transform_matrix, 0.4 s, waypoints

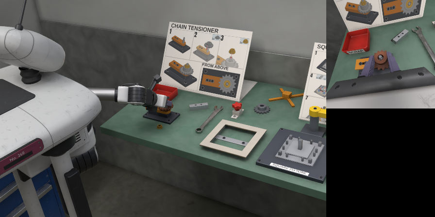R 764 137 78, 78 20 -60, 25 -97 0, 35. Base. Camera -322 -1034 1000, 58 63 -51, 68 -72 -12
matrix: 0.578 0.246 0.778 0.764 0.145 -0.969 0.199 0.137 0.803 -0.002 -0.596 0.078; gripper: 0.035
base: 0.000 0.000 0.000

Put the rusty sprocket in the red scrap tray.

matrix: 0.570 0.255 0.781 0.769 0.147 -0.967 0.208 0.144 0.809 -0.004 -0.588 0.115; gripper: 0.000
